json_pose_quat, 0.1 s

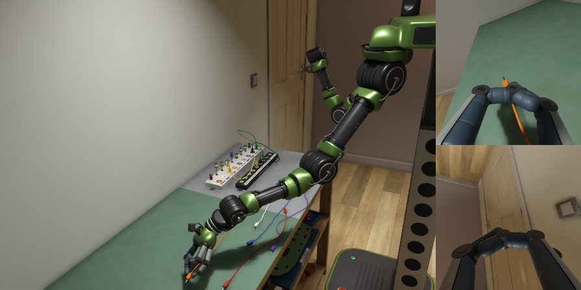R 539 -505 1214, 57 -63 -53, 78 62 9, 0, tips 0 -17 145, 12 -21 97, -12 20 147. L 491 870 861, -1 87 -50, 91 -19 -35, 0, tips 0 9 146, 12 21 97, -12 -10 144. Base. Camera -52 1500 1624, 50 -78 -39, -85 -52 -7
{"right": {"position": [0.539, -0.505, 1.214], "rotation": [0.451, 0.400, 0.779, -0.173], "gripper": 0.000, "thumb": [0.000, -0.017, 0.145], "index": [0.012, -0.021, 0.097], "middle": [-0.012, 0.020, 0.147]}, "left": {"position": [0.491, 0.870, 0.861], "rotation": [0.423, -0.723, -0.474, -0.271], "gripper": 0.000, "thumb": [0.000, 0.009, 0.146], "index": [0.012, 0.021, 0.097], "middle": [-0.012, -0.010, 0.144]}, "base": [0.000, 0.000, 0.000]}

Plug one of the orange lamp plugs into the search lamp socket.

{"right": {"position": [0.538, -0.506, 1.214], "rotation": [0.451, 0.400, 0.779, -0.172], "middle": [-0.012, 0.019, 0.146]}, "left": {"position": [0.495, 0.852, 0.909], "rotation": [0.446, -0.746, -0.413, -0.272], "thumb": [0.000, -0.002, 0.141], "index": [0.012, 0.021, 0.098], "middle": [-0.012, 0.007, 0.136]}}
